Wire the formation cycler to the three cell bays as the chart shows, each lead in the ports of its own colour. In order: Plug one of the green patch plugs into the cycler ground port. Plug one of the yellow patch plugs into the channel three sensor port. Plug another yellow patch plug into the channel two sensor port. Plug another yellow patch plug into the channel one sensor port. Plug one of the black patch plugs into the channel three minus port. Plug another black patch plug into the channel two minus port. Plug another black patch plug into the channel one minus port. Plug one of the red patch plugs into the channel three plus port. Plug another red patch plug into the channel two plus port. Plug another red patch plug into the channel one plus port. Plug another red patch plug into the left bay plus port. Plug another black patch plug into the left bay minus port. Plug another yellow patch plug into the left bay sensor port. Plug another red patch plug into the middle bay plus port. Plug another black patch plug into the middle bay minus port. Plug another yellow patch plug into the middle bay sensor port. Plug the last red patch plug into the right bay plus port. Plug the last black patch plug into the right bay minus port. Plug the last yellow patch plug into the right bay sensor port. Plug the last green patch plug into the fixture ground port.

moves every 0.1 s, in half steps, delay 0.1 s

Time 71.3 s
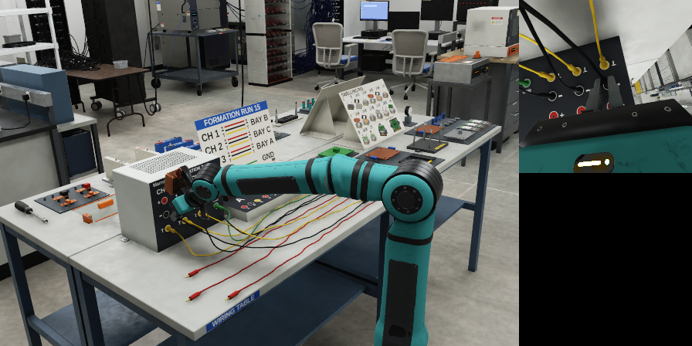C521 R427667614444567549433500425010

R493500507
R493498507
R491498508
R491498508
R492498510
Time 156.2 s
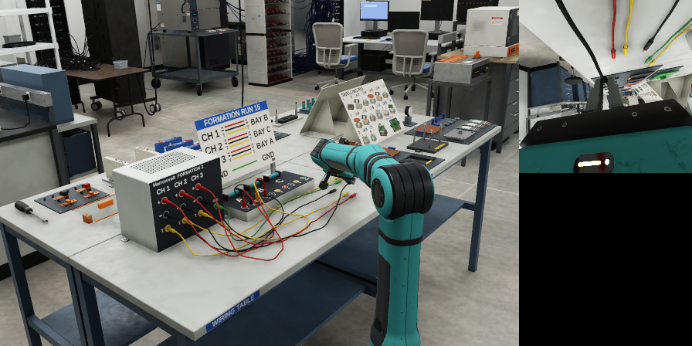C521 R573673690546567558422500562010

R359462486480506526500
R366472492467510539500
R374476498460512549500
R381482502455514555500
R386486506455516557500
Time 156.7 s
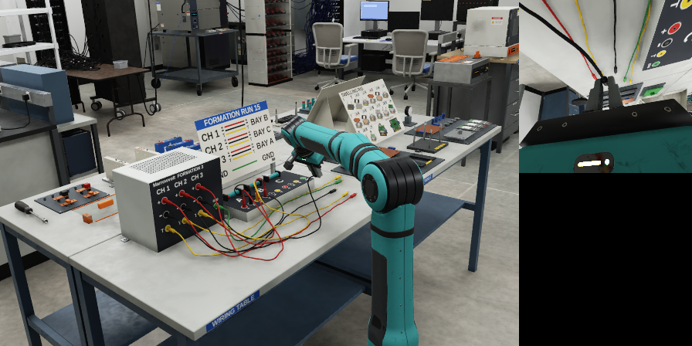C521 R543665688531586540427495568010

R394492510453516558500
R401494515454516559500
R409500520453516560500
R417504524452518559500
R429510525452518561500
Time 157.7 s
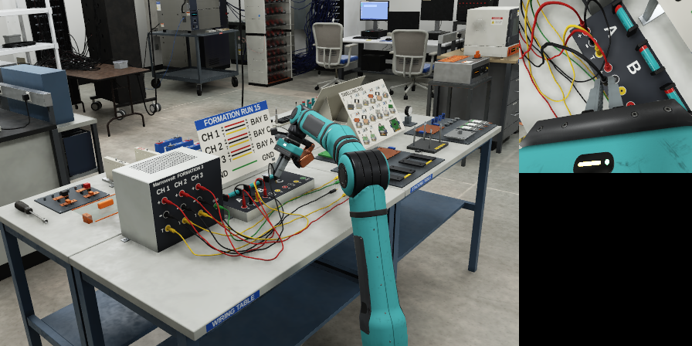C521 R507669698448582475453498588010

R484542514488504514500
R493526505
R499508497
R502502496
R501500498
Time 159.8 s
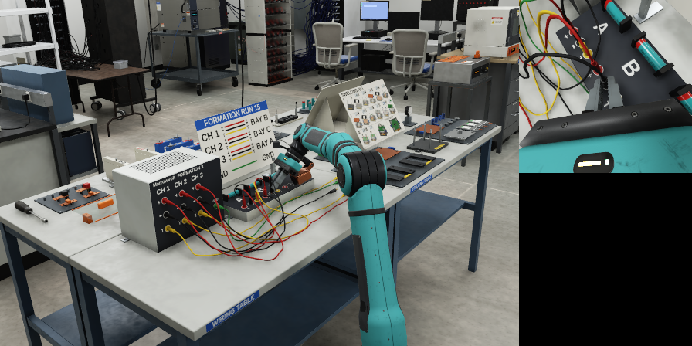C521 R504682700440575471456499590010

R499518497
R499516497501500498500
R499506497
R499502497
R499496497
R499494497
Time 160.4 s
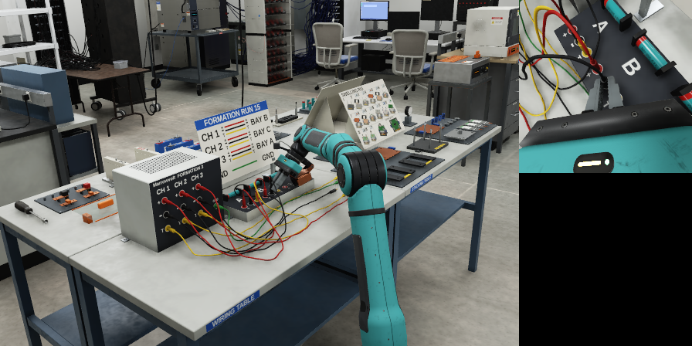C521 R504683701440574471456499590010

hold
hold
R501494498502500501510
R501494498502500501509
hold
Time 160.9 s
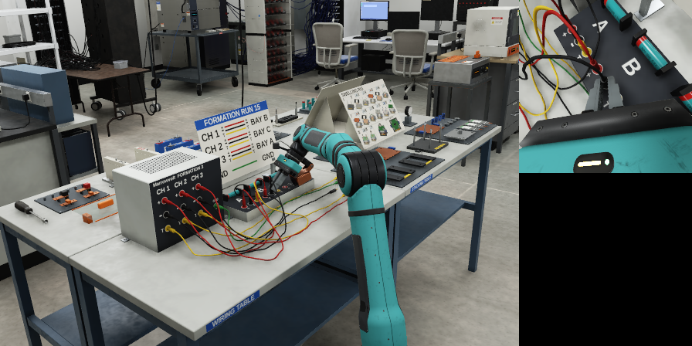C521 R504683701441575471456499590012

hold
R504494497
R509488500
R524474505
R550458511
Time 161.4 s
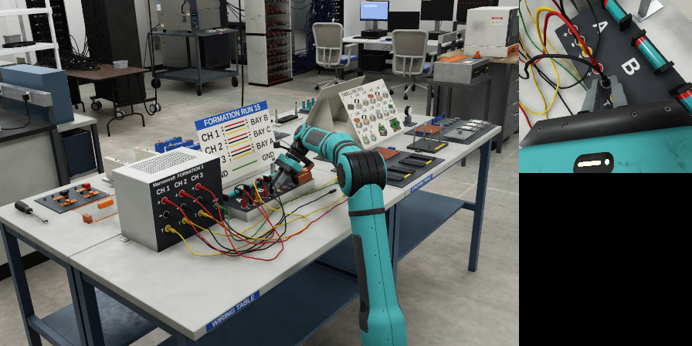C521 R505682701440575472456499590019

R578448514506498492500
R600446514519494476500
R605454510533488461500
R601464505542484449500
R594476503546482445500
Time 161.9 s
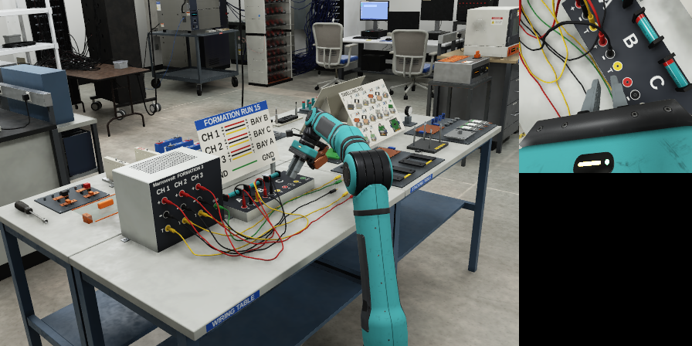C521 R524672704454586480451494587019

R591484502547482444500
R593490499548482443500
R592496497549482444500
R586502494547482443500
R582506494548482441500
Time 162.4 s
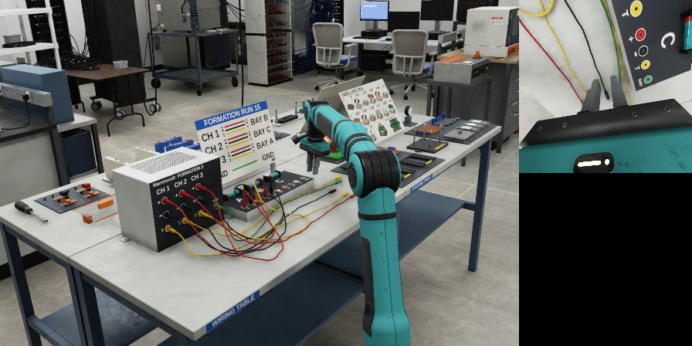C521 R544670705495599510436489576019

R578512494549484442500
R573518492549482442500
R569526491549482444500
R564538490546482444500
R553548492539486454500
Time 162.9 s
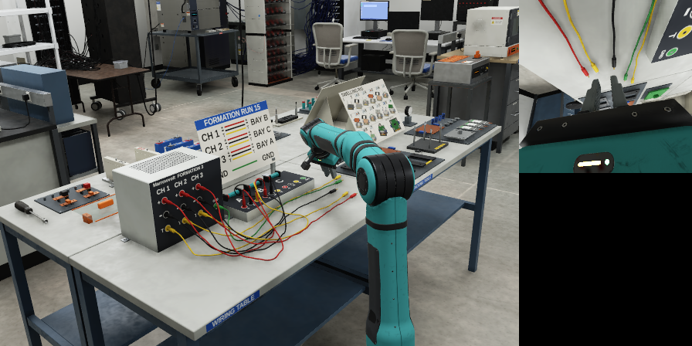C521 R560674704530585543424494565019

R539562492526490469500
R528560494514494485500
R515544494
R506520495
hold
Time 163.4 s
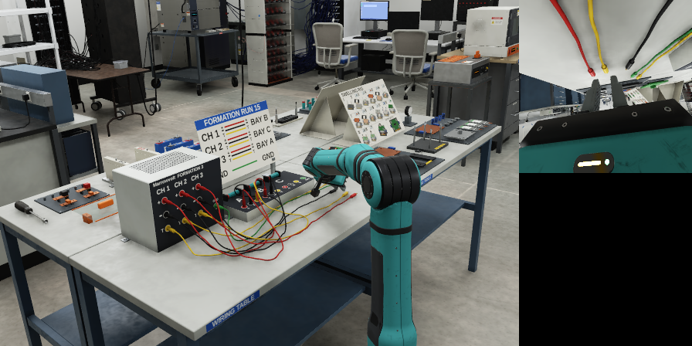C521 R569686703543567560419500558019

R500500497
hold
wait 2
R506498505
R512502513
R521512527
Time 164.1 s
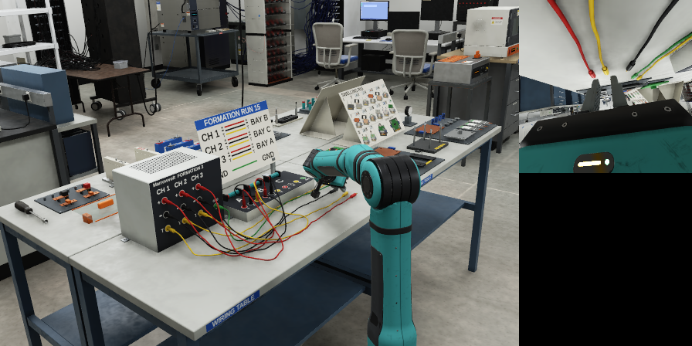C521 R569687703543567560419500558019

R526522533
R525532531
R518536522
R510530510
R504520502
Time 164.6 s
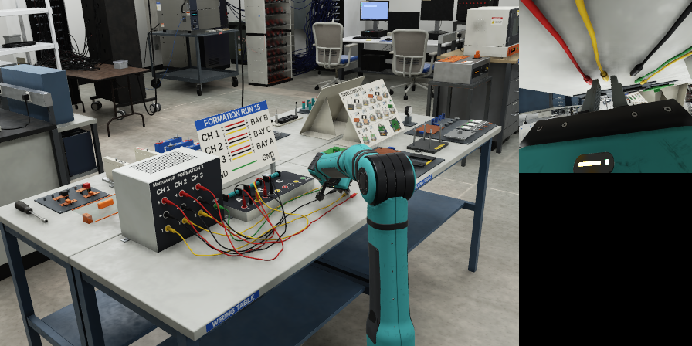C521 R574693710543567560419500558019

hold
R500500497500500500480
R500500497500500500500
hold
hold
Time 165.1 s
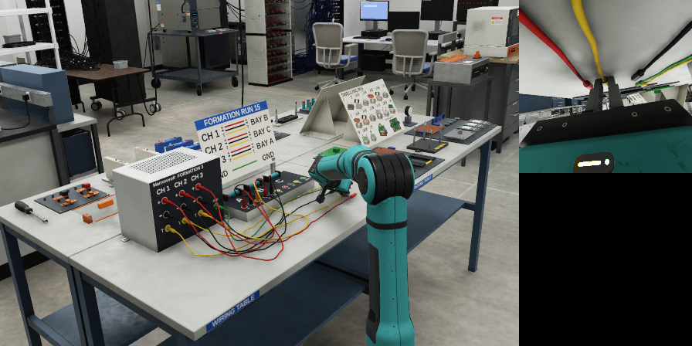C521 R574695711543567561419500558011

R500498497
R500492497
R499476496
R490442493
R475410486
R445392475
R416392464
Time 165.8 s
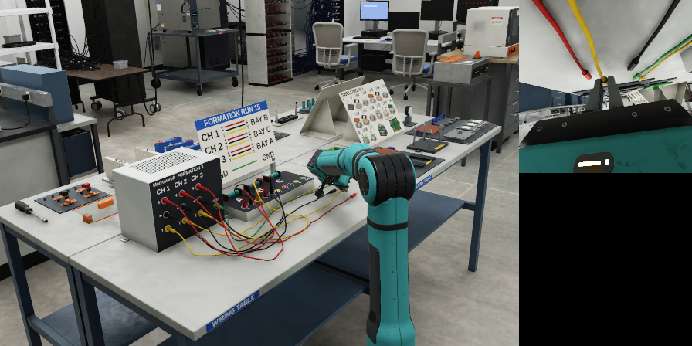C521 R574690710543567560419500558010

R388410457495502506500
R373432456489506515500
R376454464473510531500
R385466472462514546500
R399476484453516556500
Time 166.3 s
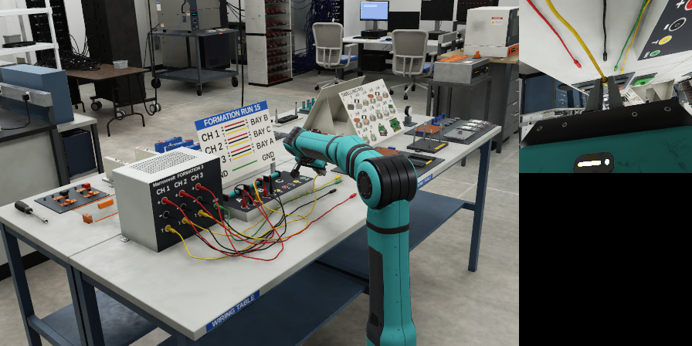C521 R549669701539574555421497561010

R406480489450518559500
R414488495449518560500
R418492500449518559500
R426498506448518561500
R433502512449520562500
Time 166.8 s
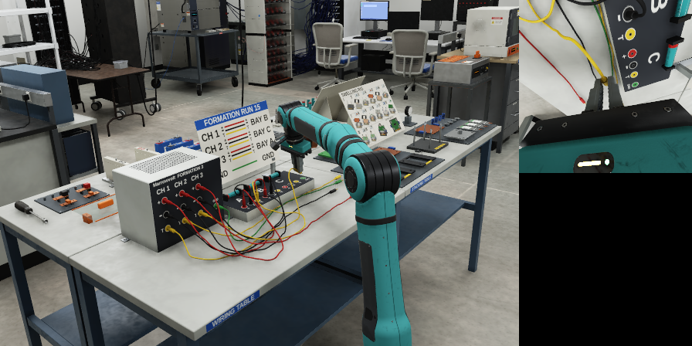C521 R527665699506598518433490574010

R445508516449520561500
R451512521448520561500
R461520521450518560500
R468526524453518558500
R473540521464514546500
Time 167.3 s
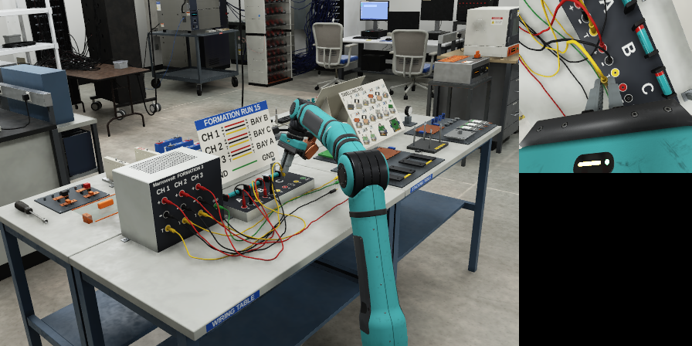C521 R514667703461590482449494586010

R478550520475510529500
R486544513487504516500
R493528505495502506500
hold
hold
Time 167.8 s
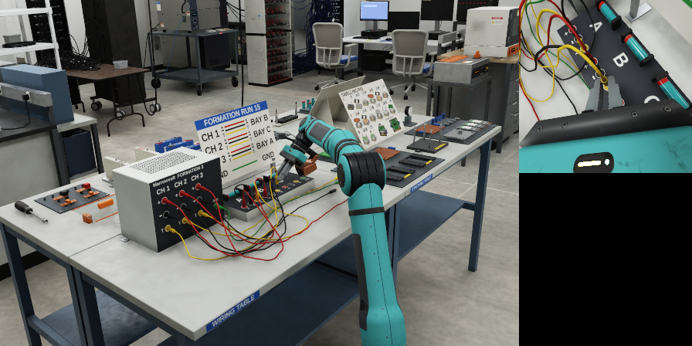C521 R509676707440575470455500589010

hold
hold
R502500496
R502500496503500499500
R502504496
R500506496
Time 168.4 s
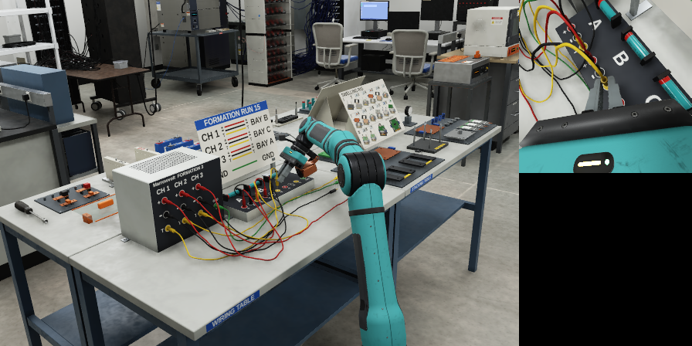C521 R510678707440575470456500590010

R500510496
R500510496
R502510496
R501510498
R501512498
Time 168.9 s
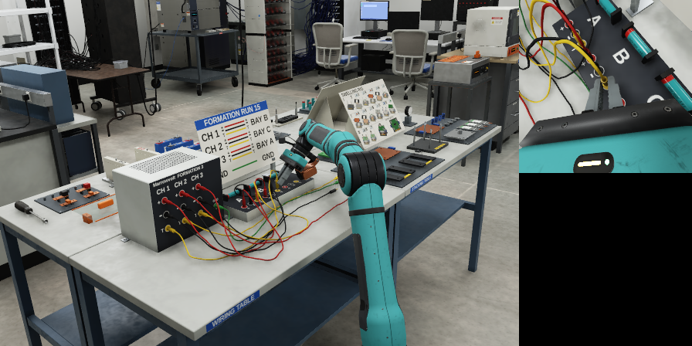C521 R510680707440575471456499590010

R499514497
R499516497
R499514497
R499516497
R499516497
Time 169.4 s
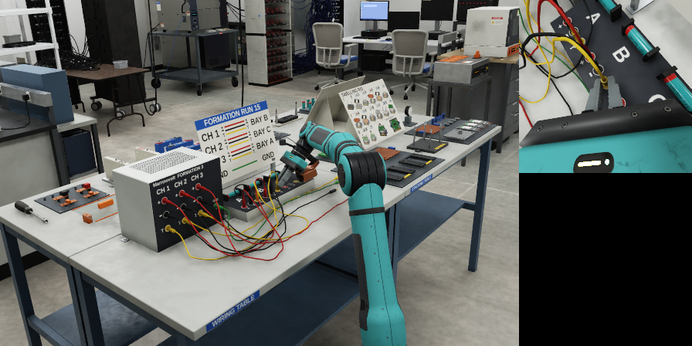C521 R510682707440574471456499590010

hold
R499504497
R499498497
R499494497
hold
hold
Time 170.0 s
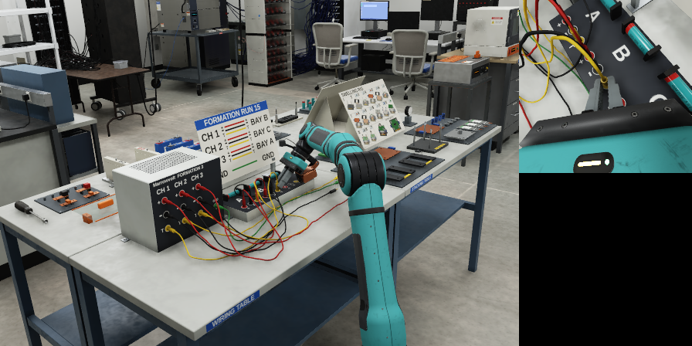C521 R510683707440575471456500590010

R502494496502500501510
R502494496502500501509
hold
hold
R501496498
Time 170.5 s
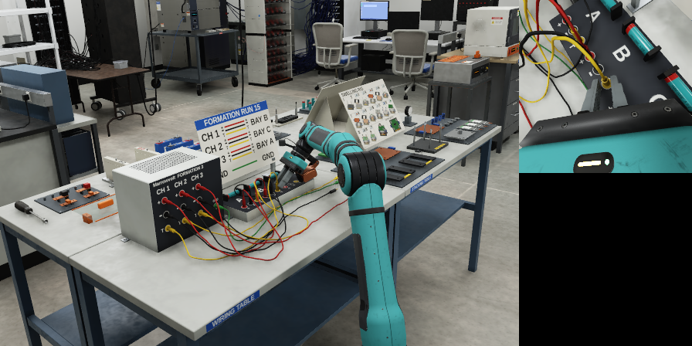C521 R510683707441575471456499590019

R504490500
R514482503
R541464507
R570450508502500496500
R594446504513496482500
R606450499526492466500
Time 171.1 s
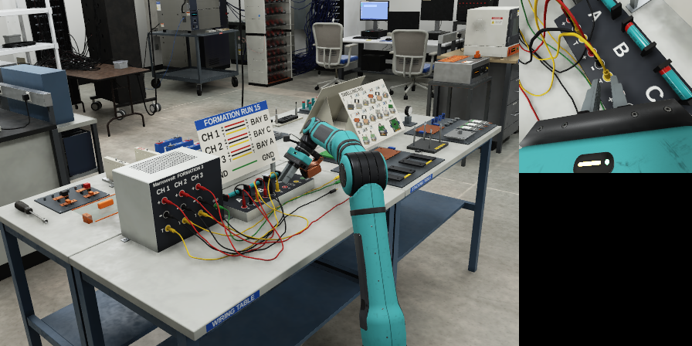C521 R516678708441575471456499590019

R602462493538488452500
R598470490542486445500
R594482488545484443500
R592486485546484441500
R592492482545486441500
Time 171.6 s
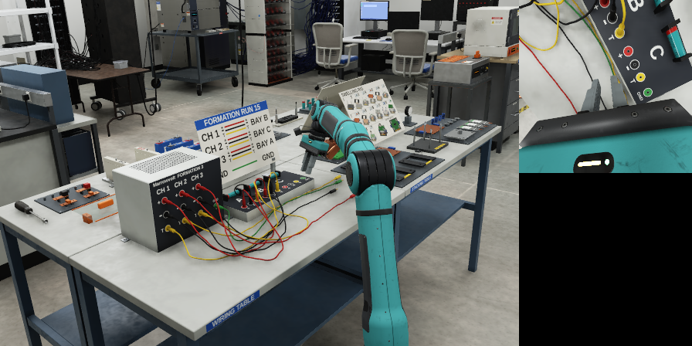C521 R538670708472595490447493584019

R588498480545486441500
R586506481545486441500
R583510478546484440500
R576516477547484440500
R571522477547484440500
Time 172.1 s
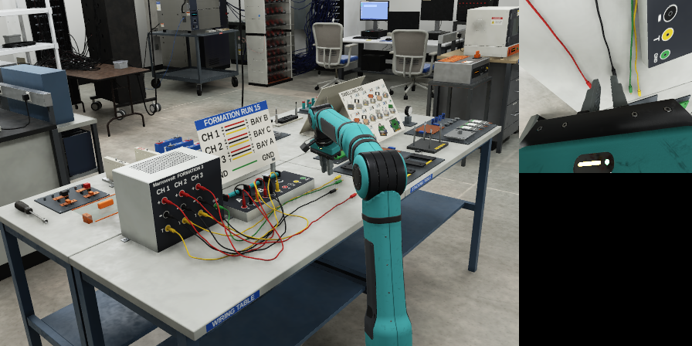C521 R559671704515596524434492575019

R566534477544486442500
R558544479541486448500
R546558482529490461500
R533562486518494478500
R519550491
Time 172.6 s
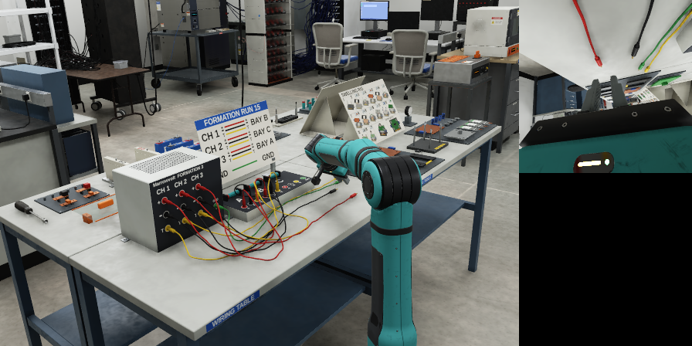C521 R573679700546571554424499565019

R509530495
R503512495
hold
hold
hold
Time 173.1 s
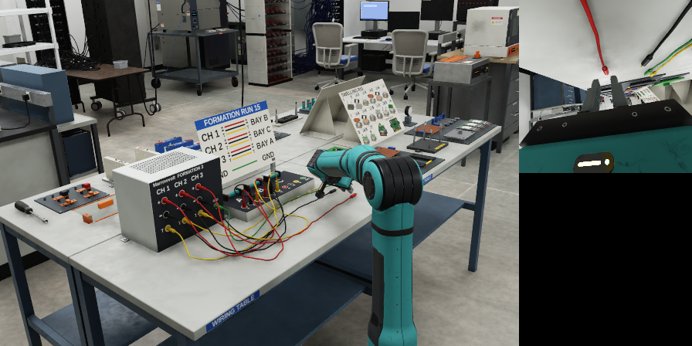C521 R575687699548567557424500565019

R507500505
R513504512
R524512525
R530520532
R527530529
R520536520
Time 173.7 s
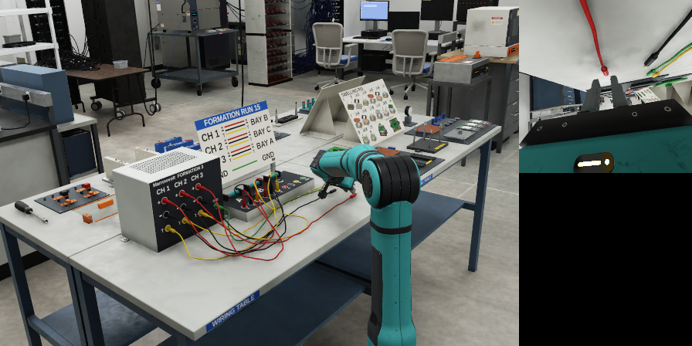C521 R579689703548567556424500565019

R509530508
R504518502
hold
R500502497502500499480
hold
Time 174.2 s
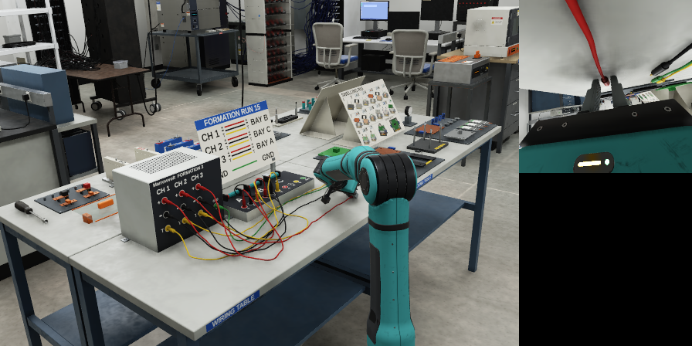C521 R581695706548567557424500565019

hold
hold
R499498498
R499492498
R496478498
R488444495
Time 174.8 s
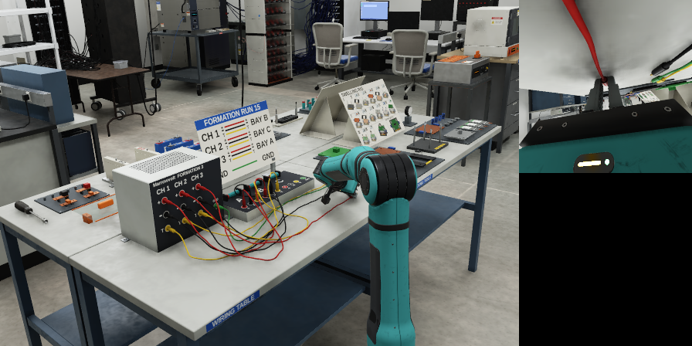C521 R581695706549566557424500565010

R472412492
R440394488
R409396485498500501500
R381414486494500508500
R369434488486504517500
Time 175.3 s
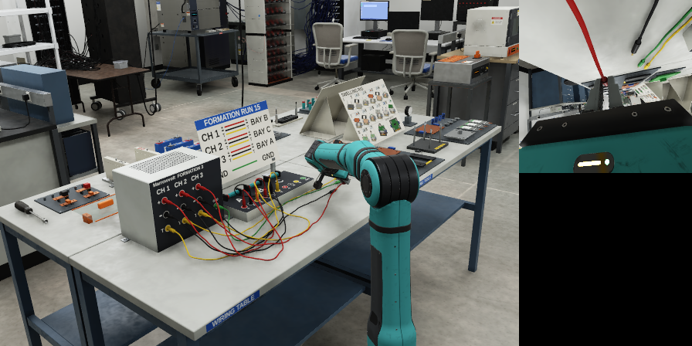C521 R572678705548567557424500565010

R374454494475508532500
R387464500464512547500
R399472504457514557500
R408478507453514561500
R415484511452514562500
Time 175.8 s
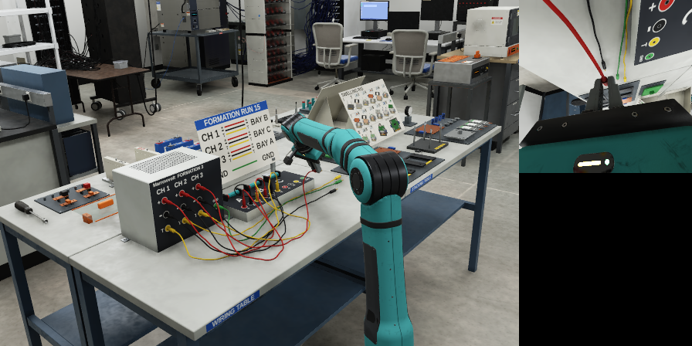C521 R547667704535584542428495570010

R423490515452516562500
R430496518453516562500
R437500520450516563500
R446506524451516563500
R457510526450516563500
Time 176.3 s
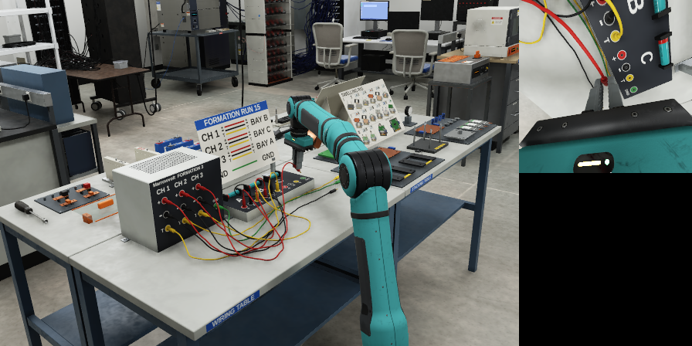C521 R527665708489599502442492581010

R466518526452516562500
R473524525454514559500
R479538525464512546500
R482548520477508531500
R490544511
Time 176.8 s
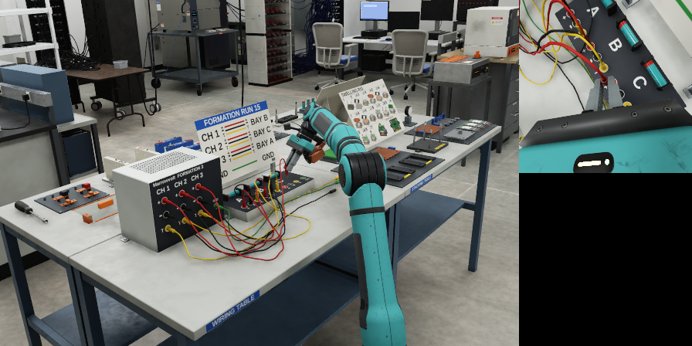C521 R519670714446580473454499589010

R495528502496502507500
R501510498
hold
R501498498
hold
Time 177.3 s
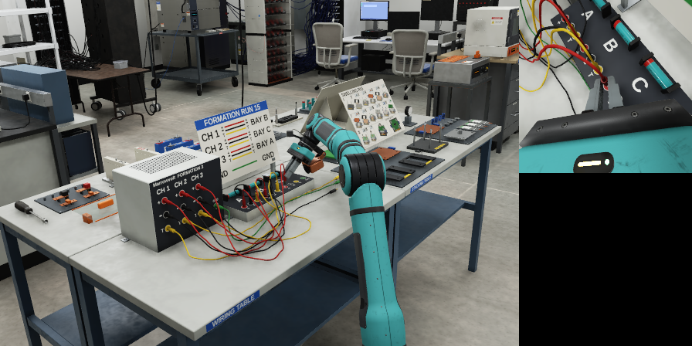C521 R517677715440574471456500590010

hold
R501498498
R499500497
R500504496501500498500
R500508496
R500510496
R501510498
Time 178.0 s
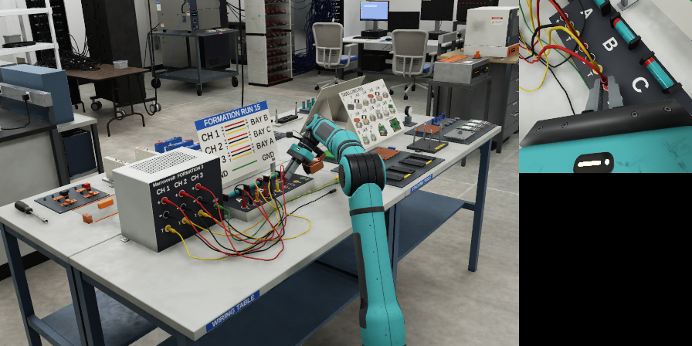C521 R517678715440575471456500590010

R501510498
R501510498
R499510497
R499512497
R499514497
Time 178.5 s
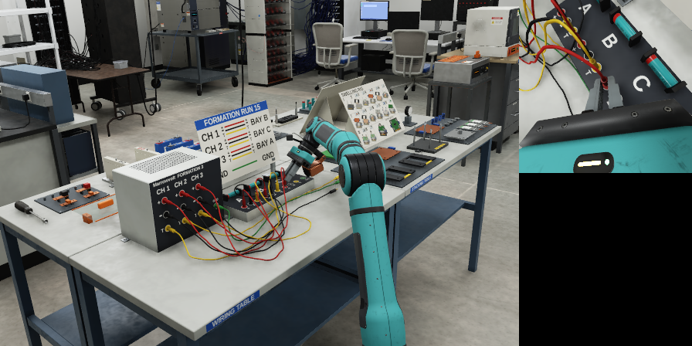C521 R517680715440575471456500590010

R499514497
R499516497
R499518497
hold
R497508496
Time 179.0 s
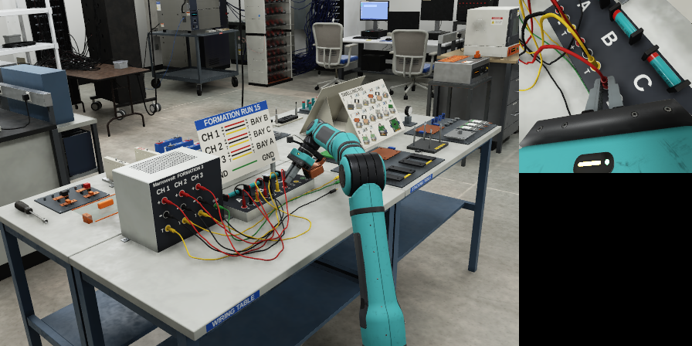C521 R517683715440574471456500590010

R499502497
R499496497
R499494497
hold
R500492496
